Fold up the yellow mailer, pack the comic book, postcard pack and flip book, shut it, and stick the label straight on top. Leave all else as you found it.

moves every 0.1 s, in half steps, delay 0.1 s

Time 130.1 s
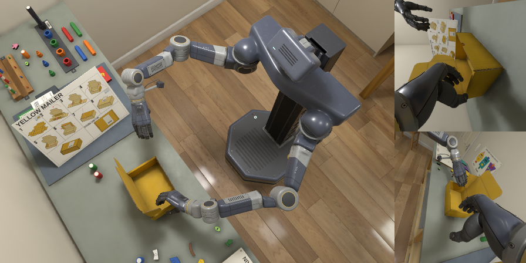C570 R430824375502599486515486402070t515504625i521589626m504589625r487590622l472591609e463809463 L447849294432566467551509414034t515477624i521429625m504428625r487428622l473426610e568828300

R504498502 L506498502
R504498502
R504498502 L504498500
hold
hold
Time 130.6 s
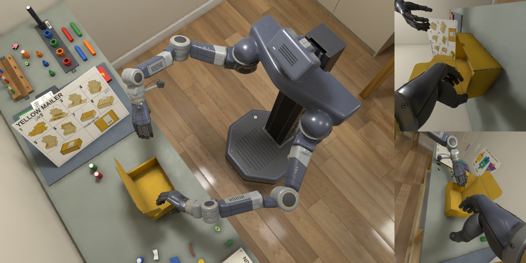C570 R430824375502599486515486402070t515504625i521589626m504589625r487590622l472591609e463809464 L447849294432566467551509414034t515477624i521429625m504428625r487428622l473426610e568828300

hold
Rt500499500i500502499
Rt500489499i500513496m500507498r500503499
Rt500475494i500527490m500519495r500513497l499507497
Rt500465486i500531487m500529490r500527491l498520489
Rt502471484i500527486m500534485r501530489l498527482
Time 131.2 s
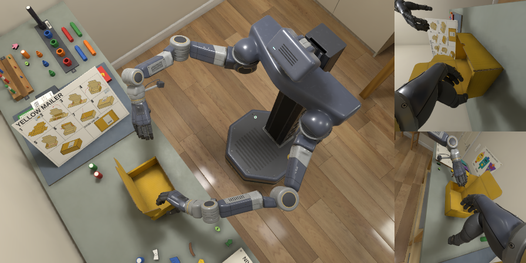C570 R430824375502599486515486402096t515488622i521607620m504601623r487597620l472594608e463809464 L447849294432566467551509414034t515477624i521429625m504428625r487428622l473426610e568828300

Rt499483487i500517489r501527486l498526480
Rt500494493
Rt499497497m500504497r500509494
Rl499504495
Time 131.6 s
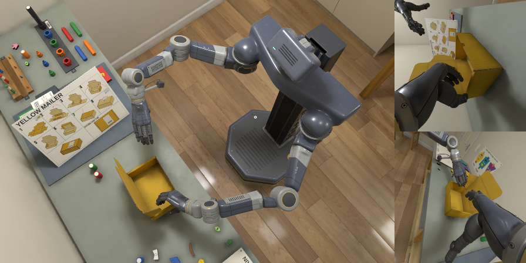C570 R430824375502599486516486402096t515465607i521629607m504630609r488628606l470622587e463809464 L447849294432566467551509414034t515477624i521429625m504428625r487428622l473426610e568828300

R506498502 L508496502502500500500
R514496506l500502497 L520492502504500498500
R526494514e504494522 L540484501508498498500t500501500i500499500m500499500r500499500l500499500
R540490521e506496532 L562474501514496498500
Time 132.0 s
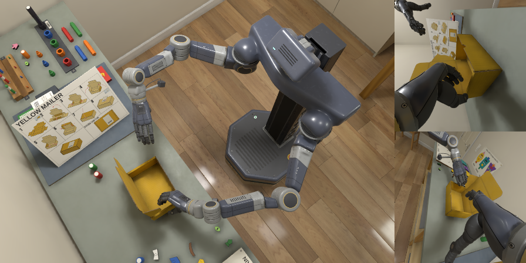C570 R432824376502599486516486402096t515464607i521630607m504630608r488631605l470623586e463809465 L450848294433567468551511415034t515477624i521429625m504428625r487428622l473426610e569828299

R554488529e509504540 L582468503520496496500t500502500i500498500m500499500r500499500l500498500
R565488537e513504548 L594464503524496496500r500499500
R571488541e517504554 L600462503526494496500t500502500m500498500r500498500l500498500
R573488545e519504552 L602464502526494494500
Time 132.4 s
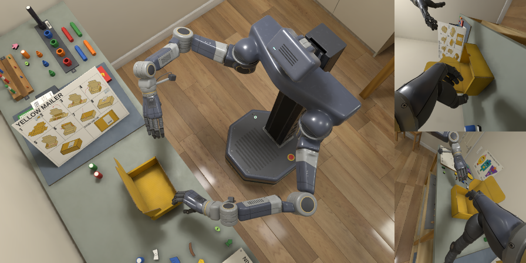C570 R444821383502599486515486402096t515463607i521630607m504630608r488631605l470623586e466809475 L468841294436573477555522419037t515479624i521427625m503427625r487427622l473425610e584827294

R573490547e523508556 L602468502526496494500t500502500i500498500l500498500
R571494549e525510554 L604472502528496494500
R571496551e527512552 L606476502528494494500t500502500m501498500r500498500
R569498553e529510548 L606484502528494494500
